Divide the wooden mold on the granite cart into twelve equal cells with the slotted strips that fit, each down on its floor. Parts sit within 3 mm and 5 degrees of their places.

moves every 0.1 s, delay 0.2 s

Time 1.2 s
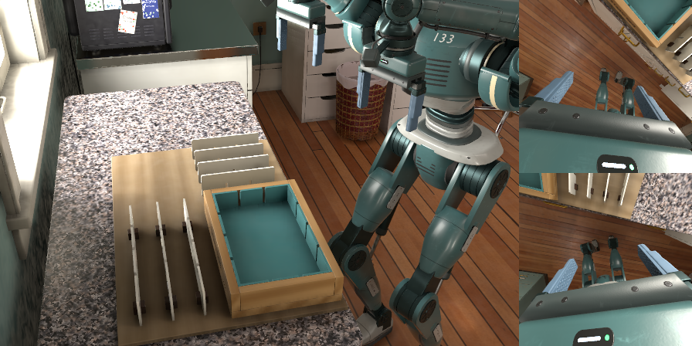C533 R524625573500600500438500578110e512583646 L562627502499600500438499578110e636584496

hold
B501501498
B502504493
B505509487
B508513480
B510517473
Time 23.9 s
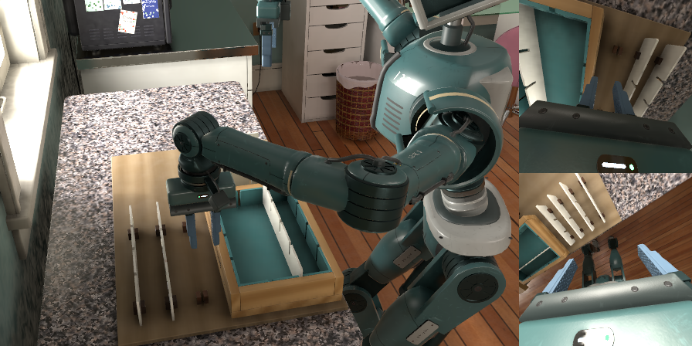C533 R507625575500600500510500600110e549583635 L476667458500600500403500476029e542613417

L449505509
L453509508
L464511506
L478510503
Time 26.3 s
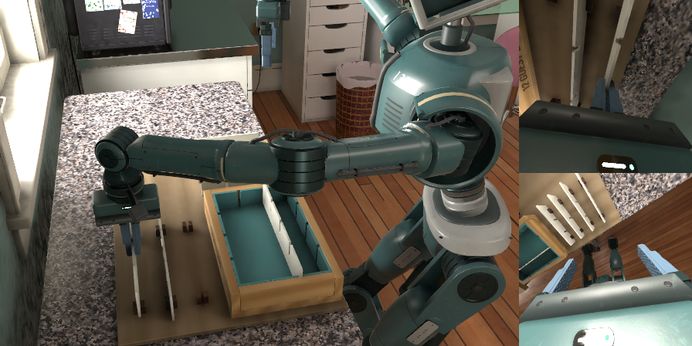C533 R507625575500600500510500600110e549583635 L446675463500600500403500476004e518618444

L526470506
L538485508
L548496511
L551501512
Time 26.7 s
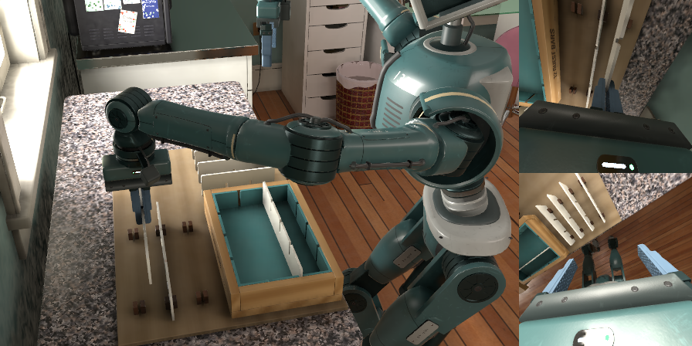C533 R507625575500600500510500600110e549583635 L454659465499600500403499476004e522610440

L552501512
L552501512e524498476
L552502512
L550509512
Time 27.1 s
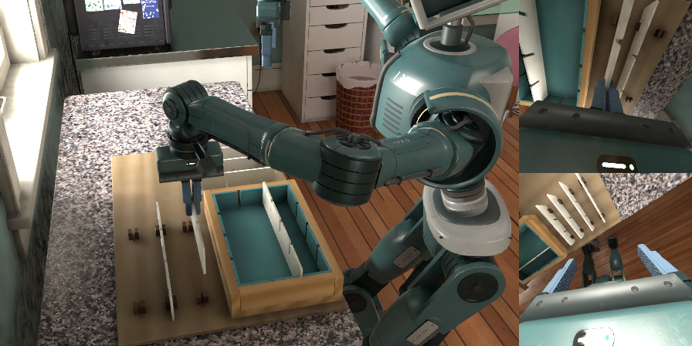C533 R507625575500600500510500600110e549583635 L476659471499600500403499476004e534609426

L545516510
L534518508
L522515505501500499500
L511509503
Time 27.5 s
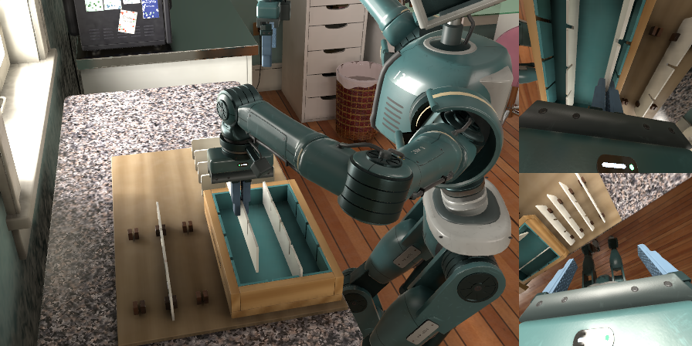C533 R507625575500600500510500600110e549583635 L497664476499600499403499476004e543610418

hold
hold
hold
L500501500
L500502499
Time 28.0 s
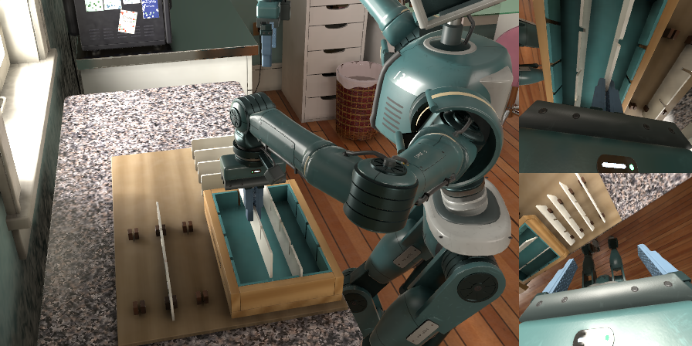C533 R507625575500600500510500600110e549583635 L501667477500600500403500476004e545612416

L500503499
L500504500
L500505500
L500506500
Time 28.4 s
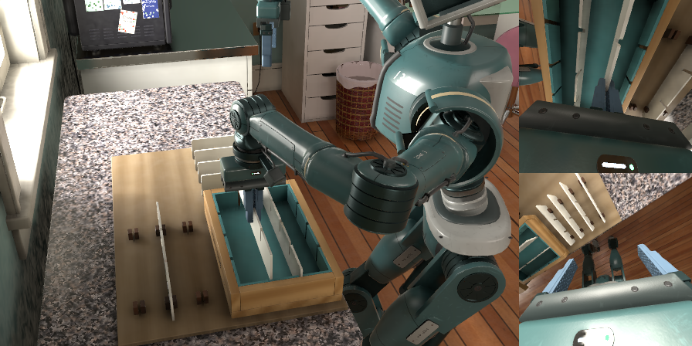C533 R507625575500600500510500600110e549583635 L501668476500600500403500476004e545613416

L500506500
L500505500
L500505500
L500506500
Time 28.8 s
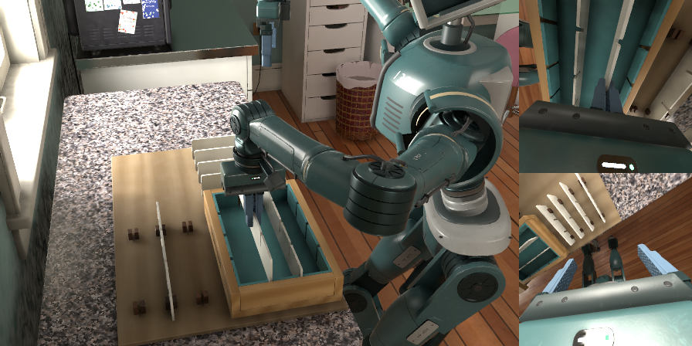C533 R507625575500600500510500600110e549583635 L500670476500600500403500476004e544613416

L500506500
L500505499
L500505499
L500505500
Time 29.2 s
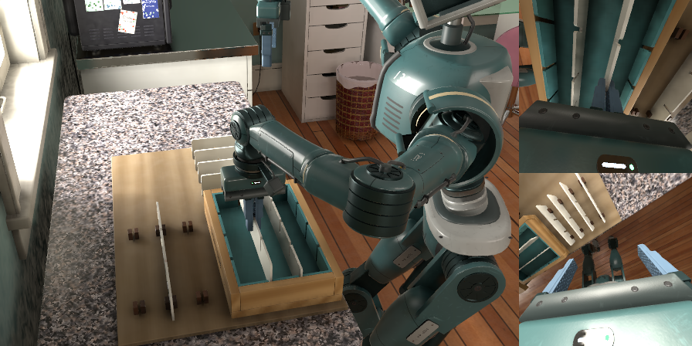C533 R507625575500600500510500600110e549583635 L500673476500600500403500476004e544614416

L500505500e499498502
L500505500
L500505500
L500506500
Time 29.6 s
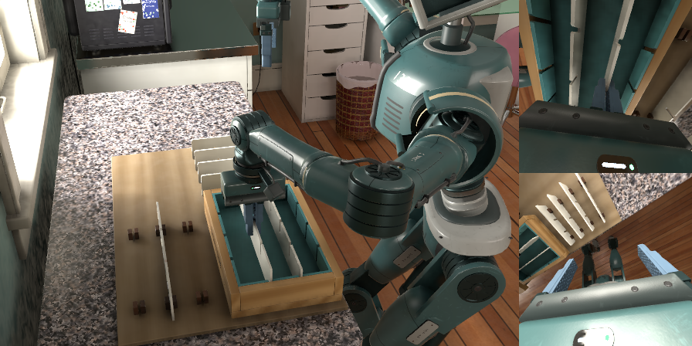C533 R507626575500600500510500600110e549583635 L500675476500600500403500476004e544615416

L500506500
L500505500
L500503500
hold
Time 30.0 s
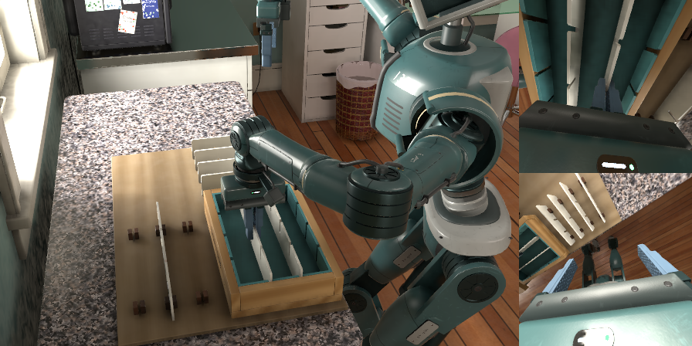C533 R507625575500600500510500600110e549583635 L500678476500600500403500476004e544615416

L500501500500500500500
hold
L500502500500500500510
hold
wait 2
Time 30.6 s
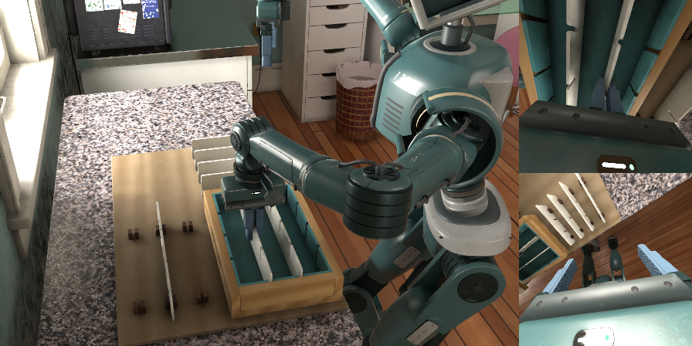C533 R507625575500600500510500600110e549583635 L500678476500600500403500476010e544615416

L501498500500500500514
L500488500
L499478501
L499475505
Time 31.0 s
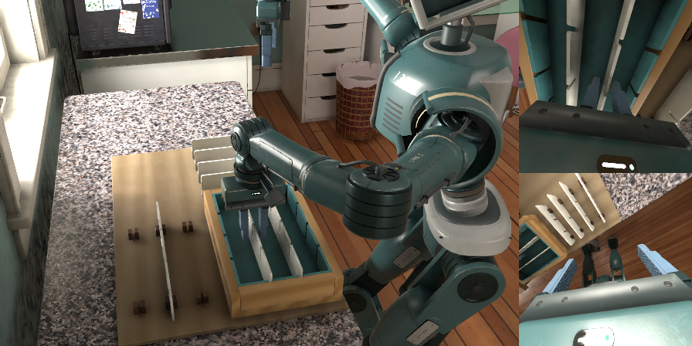C533 R507625575500600500510500600110e549583635 L501678476500600500403500476027e544615416

L499478509500501500500
L498486511500507500500
L498494511500515500500
L497498518500524500500e487492513
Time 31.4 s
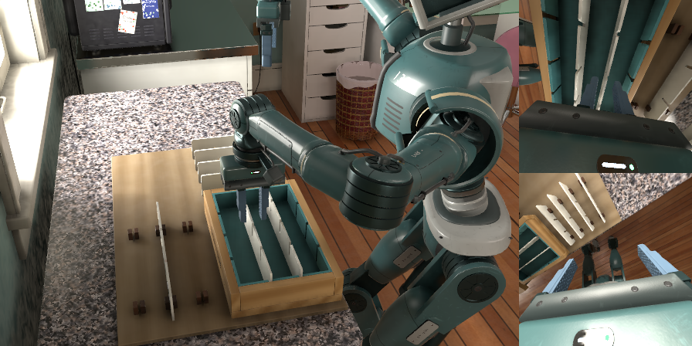C533 R507625575500600500510500600110e549583635 L500668479499600500402499478028e543612417

L496500526500529500500
L495500531500532500500
L494500533500533499500
L494500533500533500500
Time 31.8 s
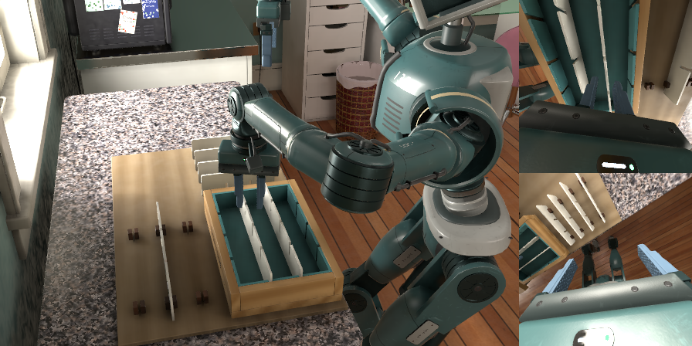C533 R507625575500600500510500600110e549583635 L498667488499600500401500516028e537609422

L495500533501533500500
L495500533501533500500e482497526
L495500533500533500500e483495528
L495500532500532500500
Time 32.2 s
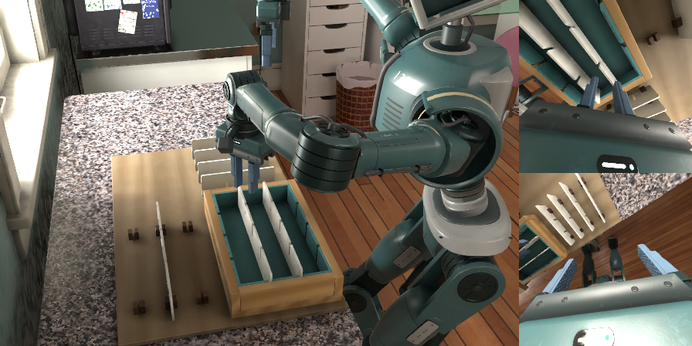C533 R507625575500600500510500600110e549583635 L496667503500600500422500563028e527608433

L495500531500532500500
L496501523501528500500
L497502517501522500500
L497504519500513500500
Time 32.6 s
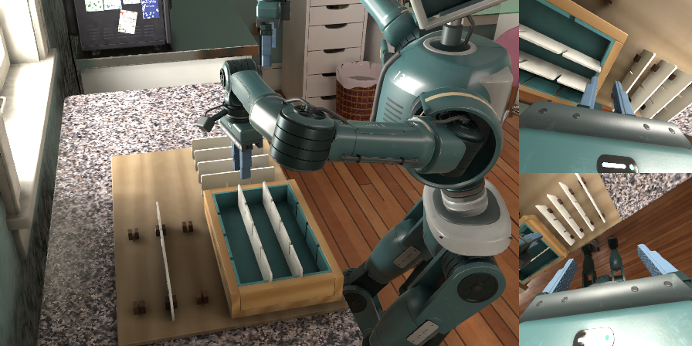C533 R507625575500600500510500600110e549583635 L493667517500600500461500592028e520608446

L496506525500505500500
L496509525
L497510521
L498507512
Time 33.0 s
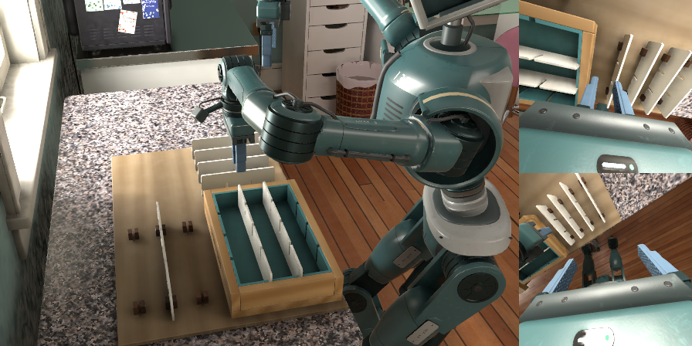C533 R507625575500600500510500600110e549583635 L492669526500600500477500597028e516609454

L499502504
hold
hold
L500511500
L500523500500500501488
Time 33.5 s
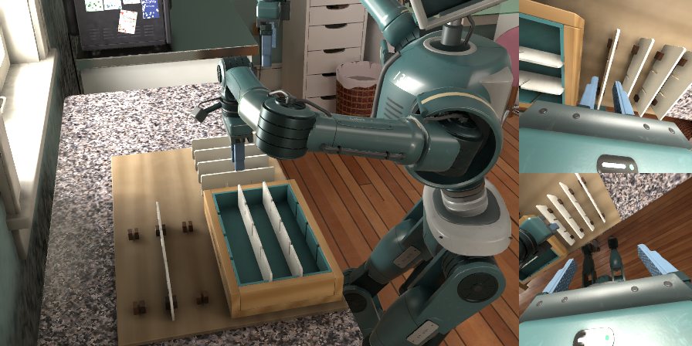C533 R507625575500600500510500600110e549583635 L491671531500600500476500597028e513611459

L500526500e498508501
L500522500
L500513500
L500504500
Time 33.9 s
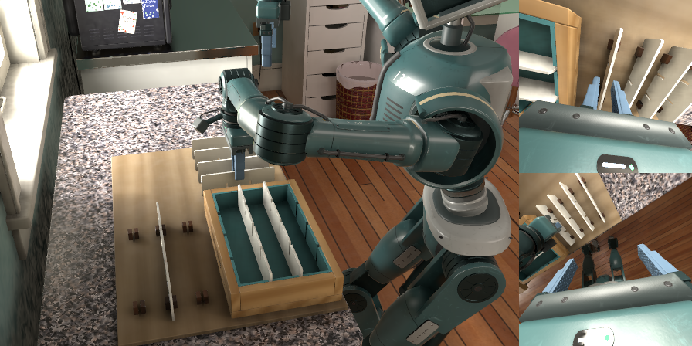C533 R507625575500600500510500600110e549583635 L491679531500600500476500597017e513614460

hold
L500500500500500500484
hold
hold
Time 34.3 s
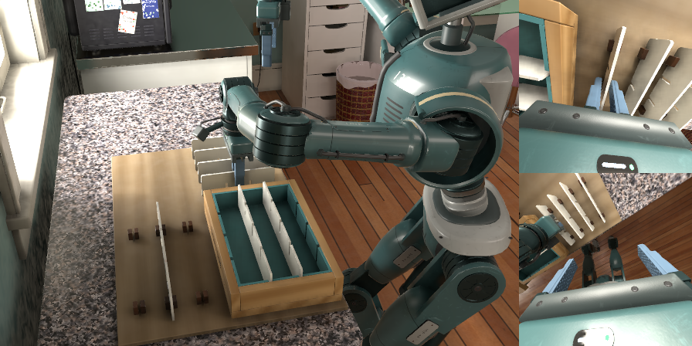C533 R507625575500600500510500600110e549583635 L491682531499600500476500597016e512615460

hold
L500498500
L500487500
L500474500
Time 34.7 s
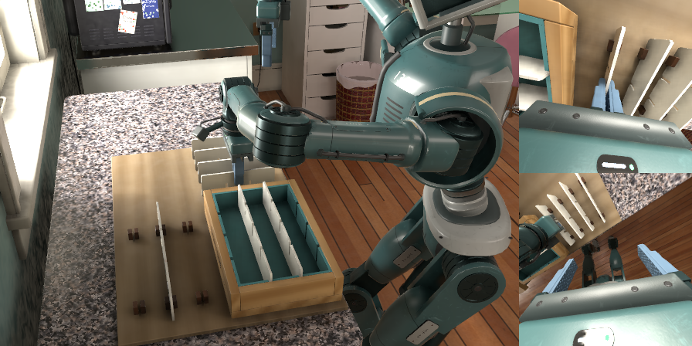C533 R507625575500600500510500600110e549583635 L491682531499600500476500597004e512615460

L500460499
L501453496
L504460485
L508473472500500499500
